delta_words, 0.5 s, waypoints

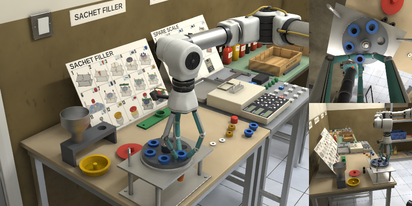R 72 637 968, 0 100 0, 77 0 64, 27, tips 0 -21 199, 16 9 199, -17 9 199. Base. Camera 776, 0 44 90, 100 1 0

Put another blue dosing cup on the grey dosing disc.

R right 0 open 8t500497500i503502500m496502500 B500500500
